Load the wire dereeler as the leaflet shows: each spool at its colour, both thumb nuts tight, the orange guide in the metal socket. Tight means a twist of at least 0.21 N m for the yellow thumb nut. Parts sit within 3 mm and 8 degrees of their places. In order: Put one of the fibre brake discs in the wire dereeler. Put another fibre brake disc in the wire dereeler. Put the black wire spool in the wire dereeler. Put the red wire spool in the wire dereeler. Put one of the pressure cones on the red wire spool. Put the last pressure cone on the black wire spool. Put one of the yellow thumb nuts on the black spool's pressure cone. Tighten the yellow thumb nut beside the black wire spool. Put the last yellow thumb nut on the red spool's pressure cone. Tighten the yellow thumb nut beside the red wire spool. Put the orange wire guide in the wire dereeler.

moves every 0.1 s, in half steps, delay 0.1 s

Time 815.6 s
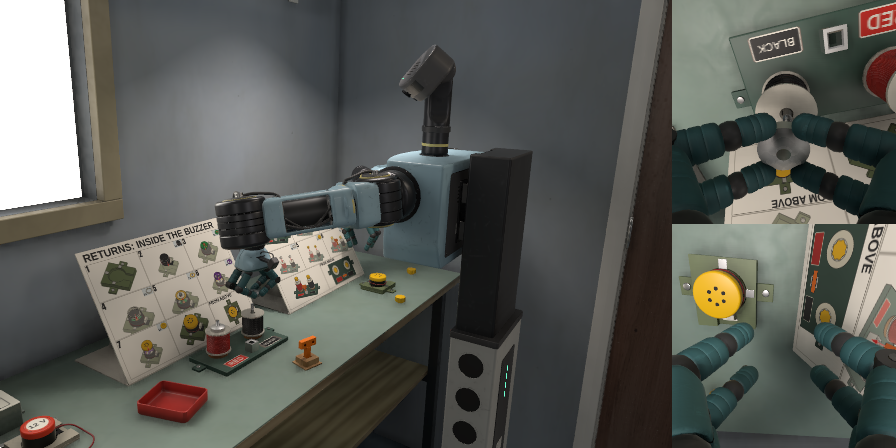C515 R524624672500600500411500546042t519471632i519529631m481529631r481471631e599558681 L453629561500600500428500430008t519512608i519488608m481487608r481512608e460561486

L500500498
hold
hold
L502510500
L502522500
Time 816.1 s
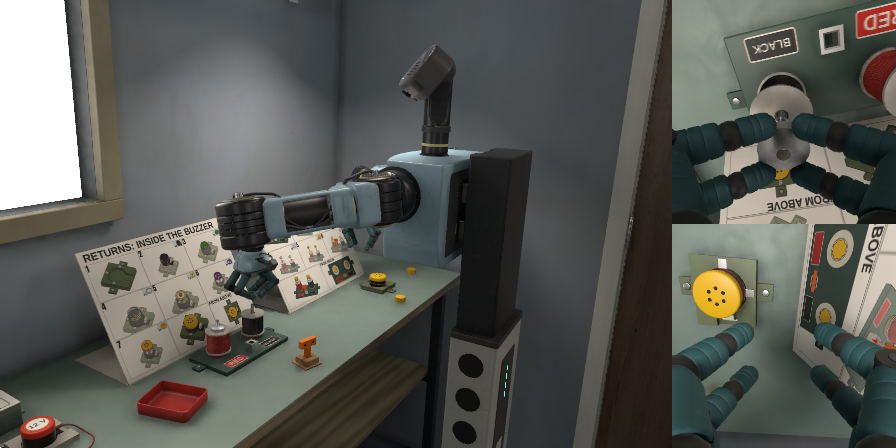C515 R524624672500600500411500546042t519471632i519529631m481529631r481471631e599558681 L452630560500600500429500430008t519512608i519488608m481487608r481512608e461561485

L504528499
L502528500
L502528500
L502530500
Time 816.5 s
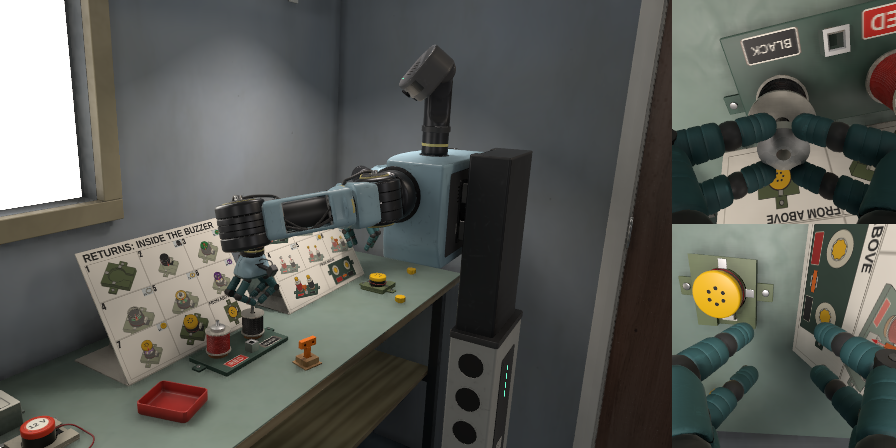C515 R524624672500600500411500546042t519471632i519529631m481529631r481471631e599558681 L452634560500600499429500430008t519512608i519488608m481487608r481512608e460563486

L502532498
L502532498
L502524498
hold
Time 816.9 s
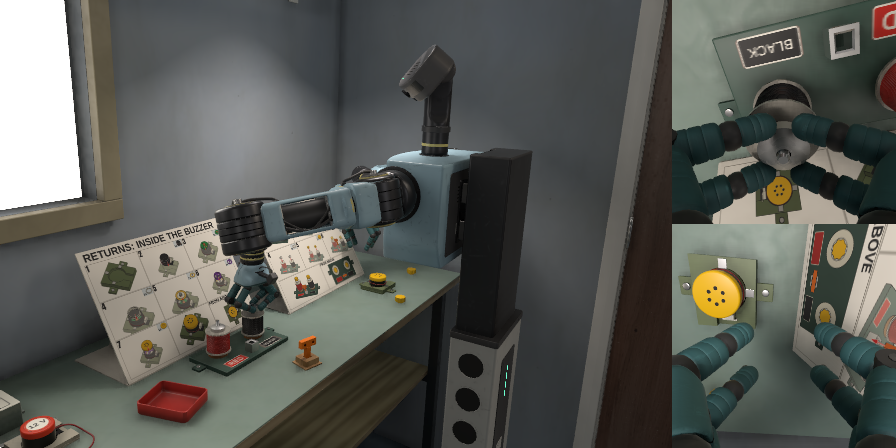C515 R524624672500600500411500546042t519471632i519529631m481529631r481471631e599558681 L452639560500600500429500430008t519512608i519488608m481487608r481512608e460564487

hold
hold
hold
R520504508500508500500 L502498498t500497498i500505497m500506496r500495497
R542508518500516500500 L502496498t500499500i500502499m500502499r500498499
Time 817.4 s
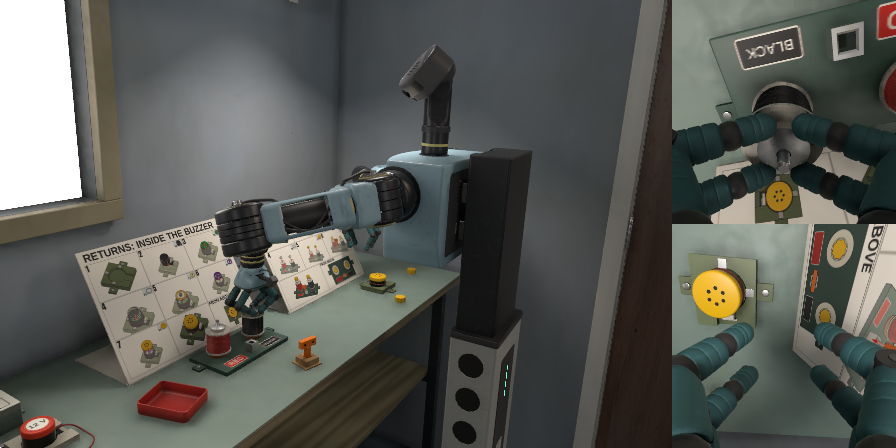C515 R524624672500600500411500546042t519471632i519529631m481529631r481471631e600558681 L452640560500600500429500430008t519512608i519488608m481487608r481512608e460565487

R569514531500524500500 Lt500501500i500499500m500499500r500501500
R589518540500530500500 L502492498t500503500i500497500m500497500r500503500
R603524549500534500500 L502478498t500505500i500495500m500495500r500505500
R614526551500538500500 L506462497t500511500i500489500m500489500r500511500
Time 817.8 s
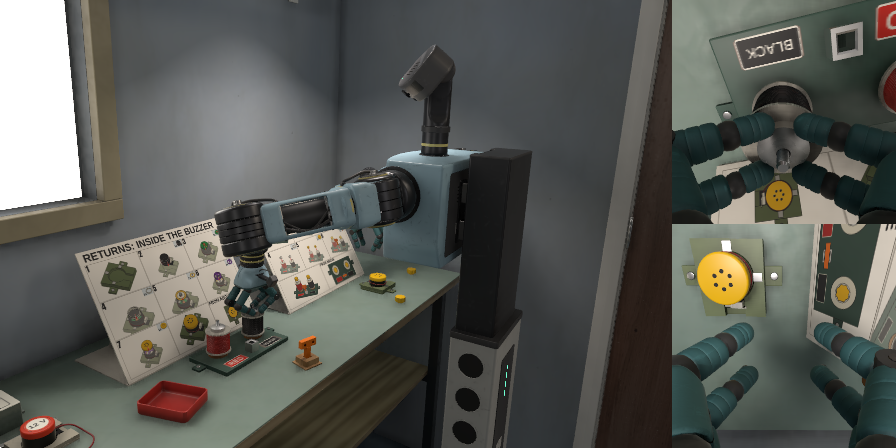C515 R534626677500600500417500556042t519471632i519529631m481529631r481471631e611557677 L452639560500600499429500430012t519514608i519486608m481485609r481514608e460565487

R617526555500540500500 L514444487m500491500
R621526556500542500500 L528434474t500506501i500493501r500507501e512472467
R621528556502542500500 L543436459m500498501e520472455
R621530556502542498500 L553444449e527476448
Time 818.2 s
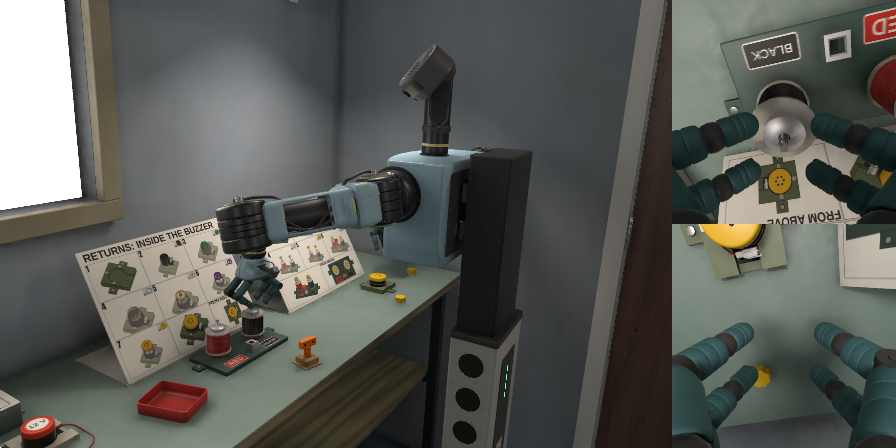C515 R551631686499600500431500573042t519471632i519529631m481529631r481471631e626554669 L454631558499600500429500430032t519524609i519476609m481476609r481524609e462561482

R614534551502540498500 L551458449e528480446
R603536549500536498500 L544468455
R581542537500532500500 L529480470
R556540528500528500500
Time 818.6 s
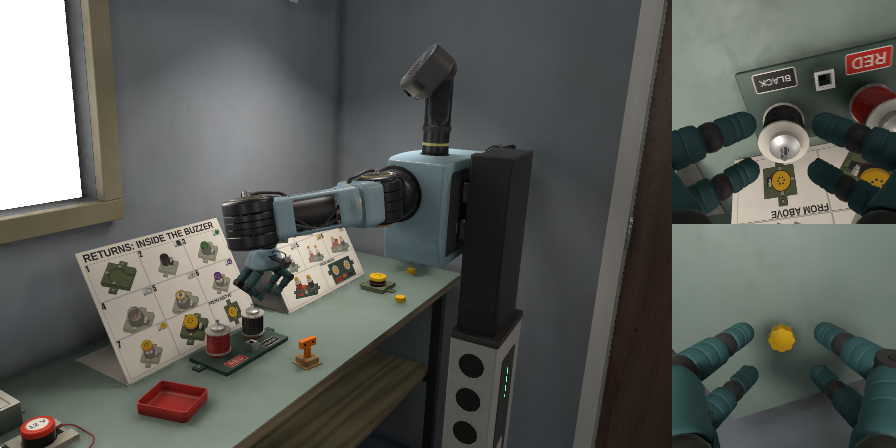C515 R569636694500600500448500585042t519471632i519529631m481529631r481471631e633552663 L462624551499600500429500430032t519524609i519476609m481476610r481524609e466558475

R534532516
R518518507502510500500e504506497
hold
hold
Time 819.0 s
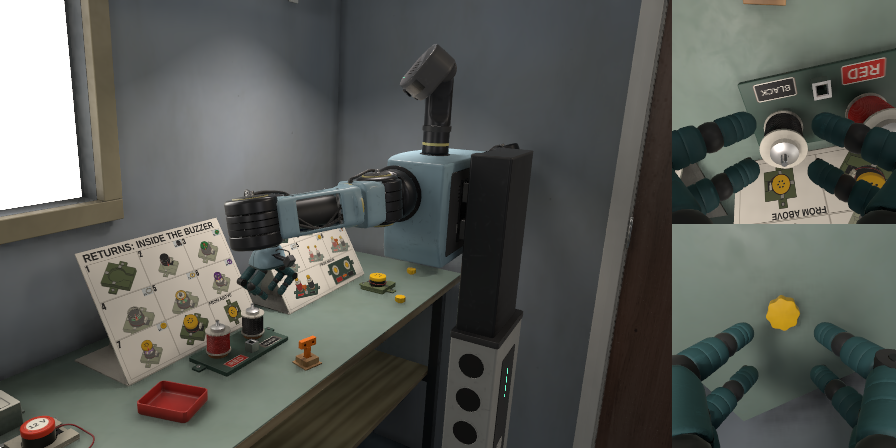C515 R574641697500600500457500590042t519471632i519529631m481529631r481471631e634552662 L463624550500600500429499430032t519524609i519476609m481476610r481524609e467558474

hold
hold
R497512496
R497528494
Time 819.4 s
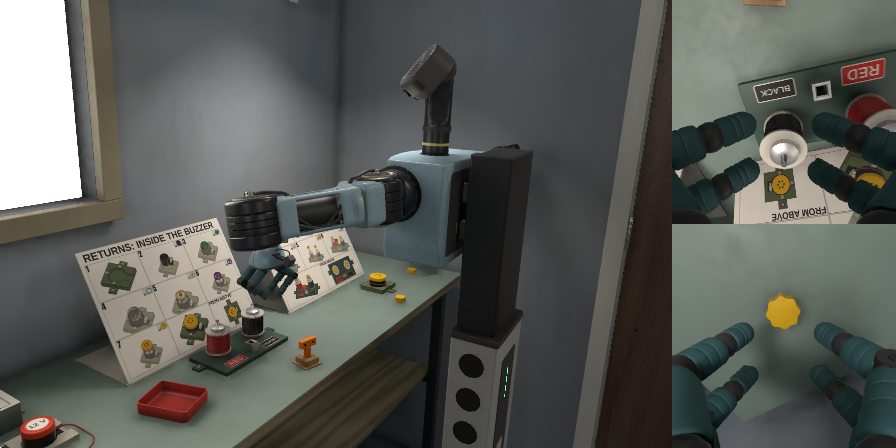C515 R574641697500600500457500590042t519471632i519529631m481529631r481471631e634552662 L463624550500600500429499430032t519524609i519476609m481476610r481524609e467558474

R497544494
R499552496
R502550498
R502542498
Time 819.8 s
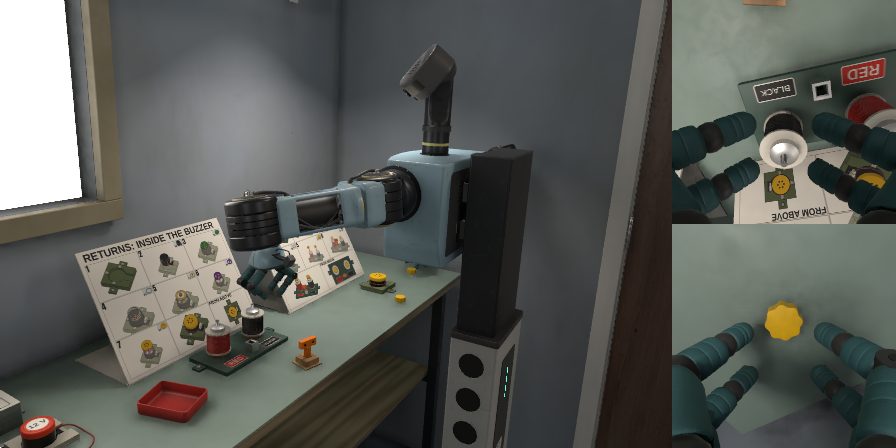C515 R574648696500600500457500590042t519471632i519529631m481529631r481471631e631553665 L463624550500600500429499430032t519524609i519476609m481476610r481524609e467558474

R502526498
hold
hold
hold
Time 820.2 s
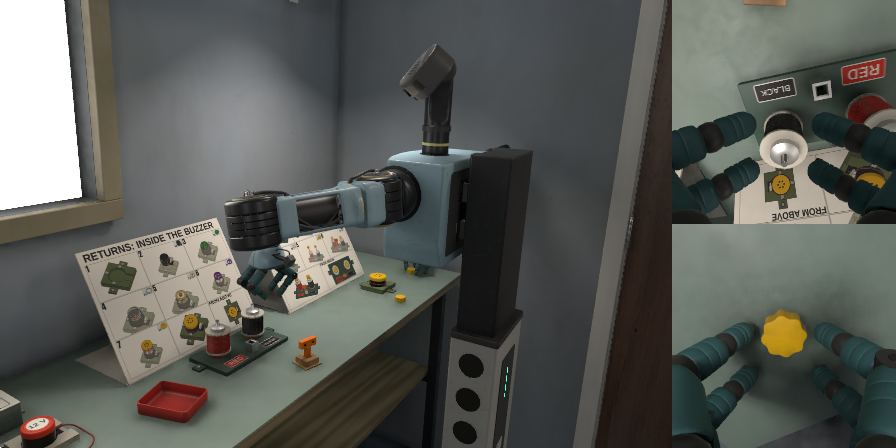C515 R574652696500600500457500590042t519471632i519529631m481529631r481471631e630554666 L463624550500600500429499430032t519524609i519476609m481476610r481524609e467558474

hold
Rt500513499i500489500m500489500r500511500
hold
Rt500512499i500488500m500489500r500511500
Rt500501500i500501500m500496500r500504500
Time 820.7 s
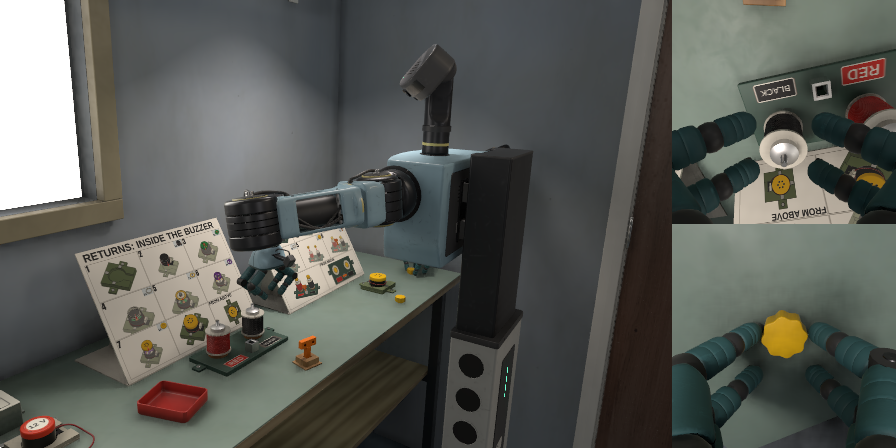C515 R574652696500600500457500590026t519481631i519523631m481521631r481479631e630554666 L463624550500600500429499430032t519524609i519476609m481476610r481524609e467558474

Rt500499500i500501500m500496501r500504501
Rt500505498i500492497m500495498r500505498
Rt500511496i500483494m500488495r500512495
Rt500515495i500477492m500483492r500517492
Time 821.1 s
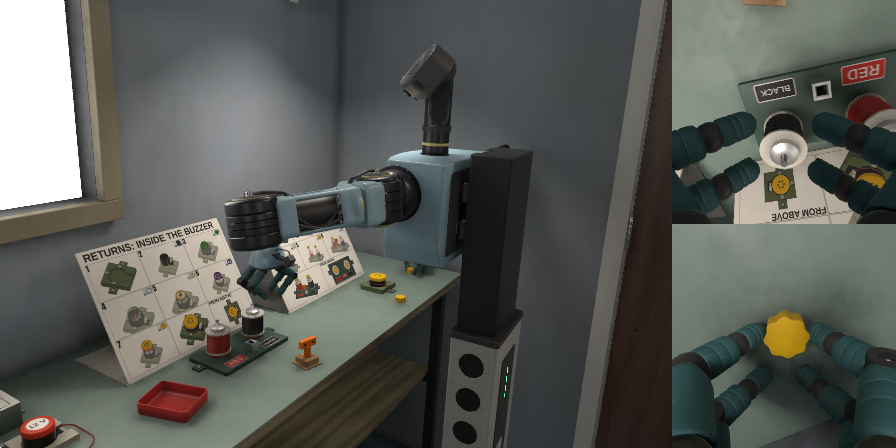C515 R574652696500600500457500590025t519481631i519522631m481515630r481485630e630554666 L463624550500600500429499430032t519524609i519476609m481476610r481524609e467558474

R497490496500496500500
R492472491500488500500m500492497r500508497
R473456479500478500500
R447446459500466500500
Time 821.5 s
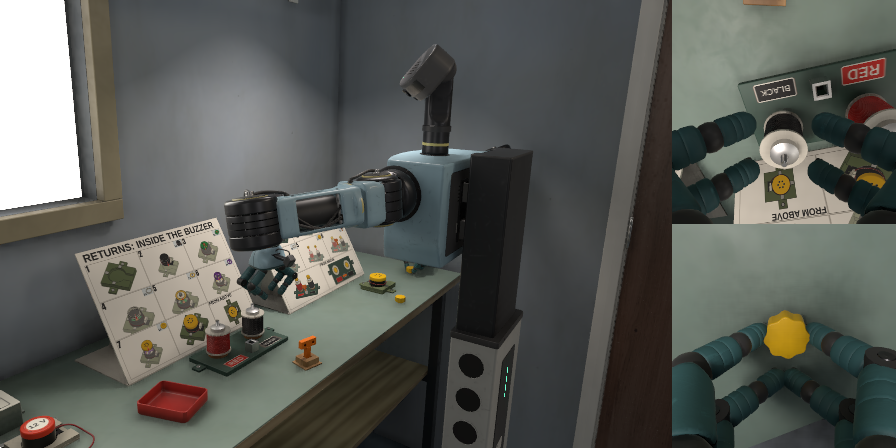C515 R573649695500600500453500588023t519482631i519522631m481506627r481494627e631553665 L463624550500600499429499430032t519524609i519476609m481476610r481524609e467558474

R421444440500456500500
R402448425500450500500 L502500498
R393450419500448500500
R388452416500448500500
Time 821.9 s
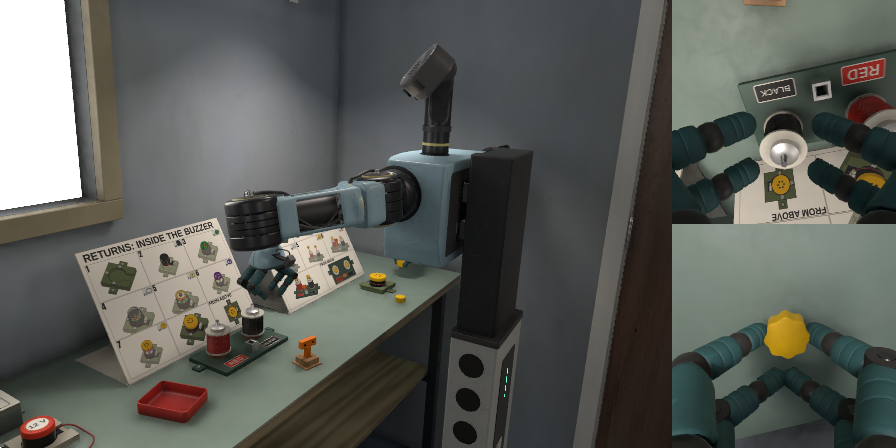C515 R561642687500600500436500576023t519482631i519522631m481506627r481494627e629554667 L463624550500600499429499430032t519524609i519476609m481476610r481524609e467558474

R386452414500448500500
R385454412500448500500
R385454412498448500500
R385454410498448500500e386518544
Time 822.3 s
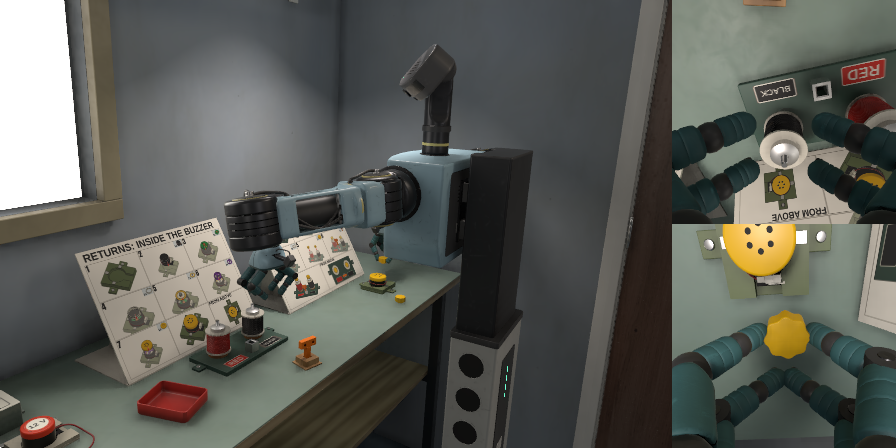C515 R541634672500600501415500553023t519482631i519522631m481506627r481494627e615558676 L463624550500600499429499430032t519524609i519476609m481476610r481524609e467558474

R388454414498450500500e379510538
R392454417500448500500
R404458425500448500500
R418466436500448502500
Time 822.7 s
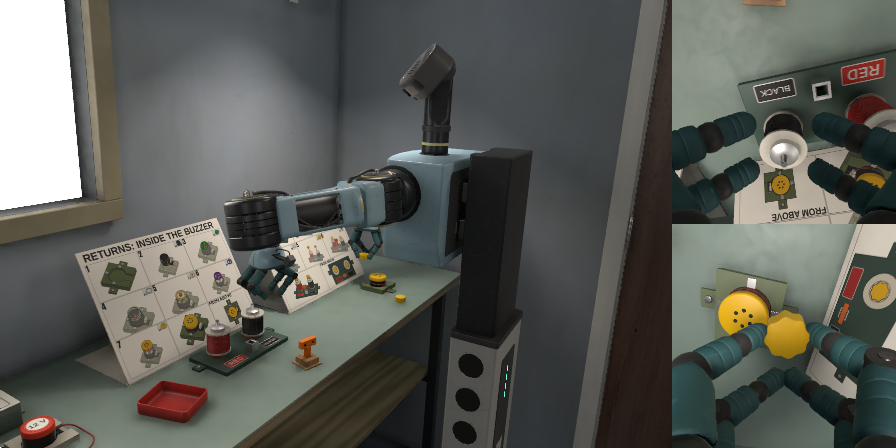C515 R524627660501600500404501527023t519483631i519522631m481506627r481494627e596559681 L463624550500600499429499430032t519524609i519476609m481476610r481524609e467558474

R442476454500458502500
R468486472500472502500
hold
R497496494
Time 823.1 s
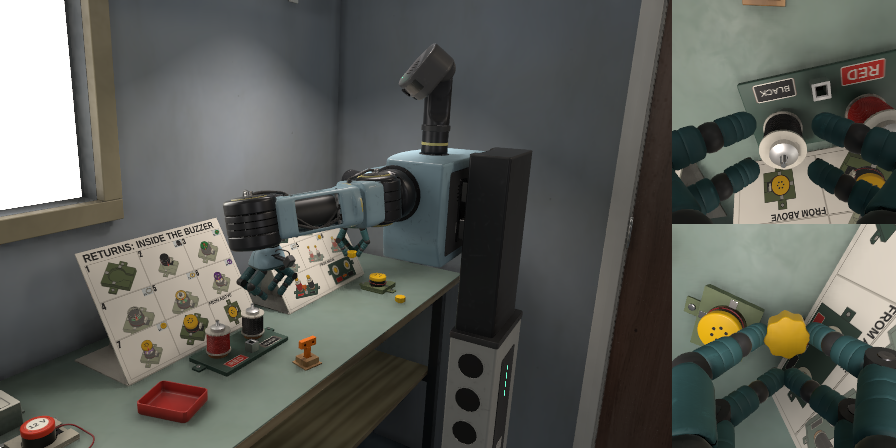C515 R517624654500600501400500510023t519482631i519522631m481506627r481494627e588559682 L463624550500600500429500430032t519524609i519476609m481476610r481524609e467558474

R500498498498498500500
hold
hold
hold
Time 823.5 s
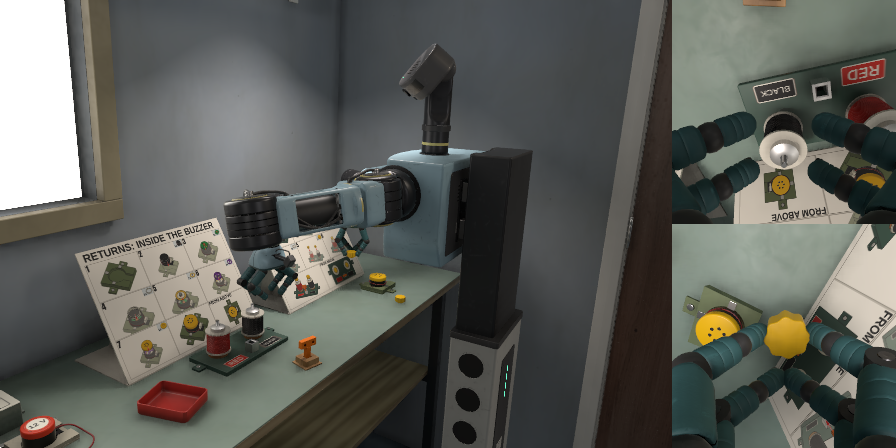C515 R516624654500600500400500508023t519482631i519522631m481506627r481494627e587560682 L463624550500600500429500430032t519524609i519476609m481476610r481524609e467558474

B500502500
B498509500
B496519500
B493530500
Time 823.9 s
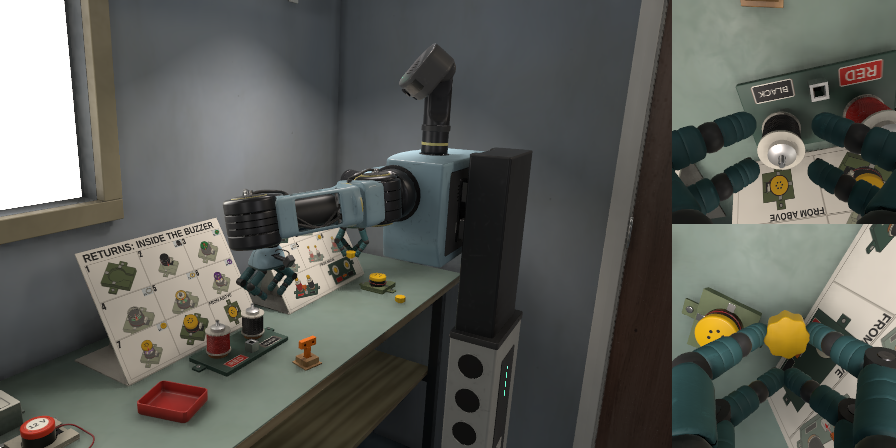C515 R515625651500600499400500508023t519482631i519522631m481506627r481494627e585560678 L462624547500600499429499430032t519524609i519476609m481476610r481524609e465558471

B491540500
B489548500
B488555500
B487560500
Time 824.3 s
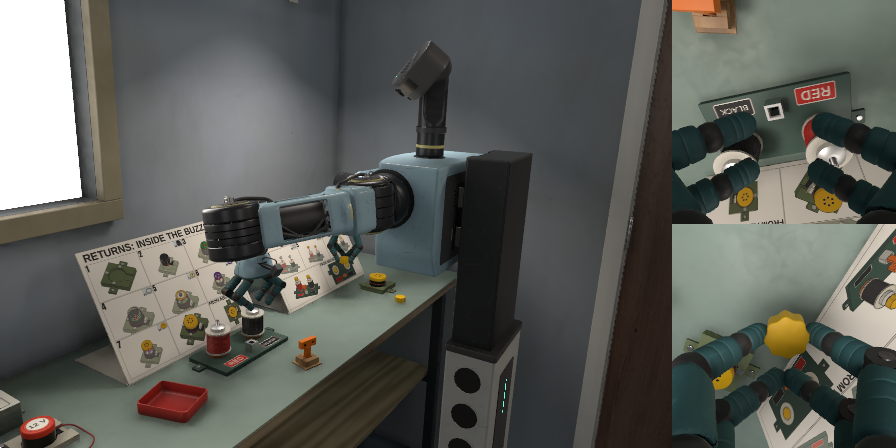C515 R508624632500600500400500508023t519482631i519522631m481506627r481494627e579559660 L455624528500600500429499430032t519524609i519476609m481476610r481524609e459558452

B486565501
B485567501
B485567500
R502498498 B486566500
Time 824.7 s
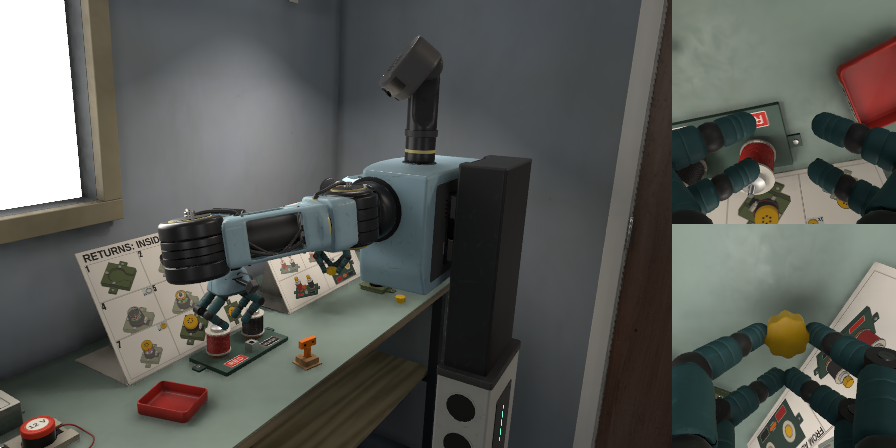C515 R499624606500600500400500508023t519482631i519522631m481506627r481494627e569560634 L446624502500600500429500430032t519524609i519476609m481476610r481524609e450558426

B486563500
B487559501
B488552500
B490545500
